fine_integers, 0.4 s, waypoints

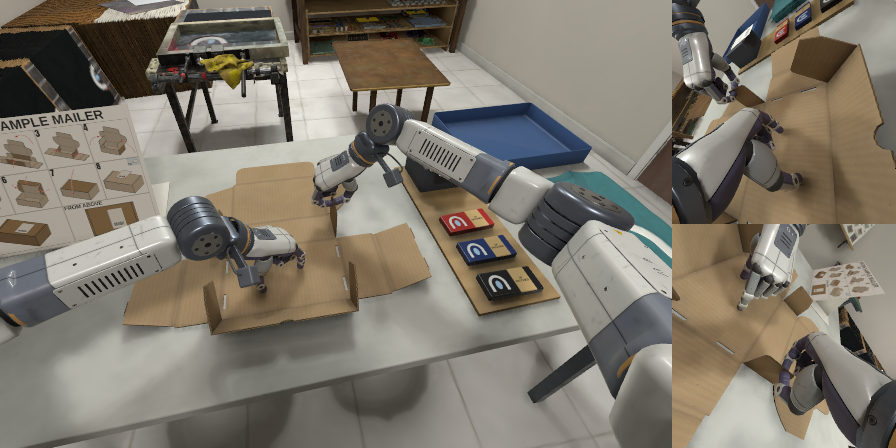R 655 -120 58, 18 0 -98, 3 100 0, 0, tips 18 40 105, 20 54 107, 6 43 67, -10 40 60, -21 40 54. L 518 11 16, 1 0 -100, -46 89 0, 49, tips 15 -4 124, 14 -92 125, 6 -44 74, -10 -40 66, -21 -39 60. Base. Head -12 46. Camera 123 -16 553, 68 -14 -72, -21 -98 0
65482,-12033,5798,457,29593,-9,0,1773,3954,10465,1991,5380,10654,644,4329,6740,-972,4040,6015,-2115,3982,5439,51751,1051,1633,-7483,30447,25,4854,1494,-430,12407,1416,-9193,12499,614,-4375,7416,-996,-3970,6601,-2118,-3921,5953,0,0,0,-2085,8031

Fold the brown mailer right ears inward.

65538,-12160,5801,424,29423,-54,0,2073,5954,9165,2291,3480,9354,648,4434,6334,-972,4140,5715,-2127,4101,5167,51778,1202,-369,-7611,30482,-10,3359,1909,-1107,12522,1390,-9415,12444,615,-4376,7427,-1031,-3975,6547,-2088,-3922,5954,1,0,-1,-2088,8031
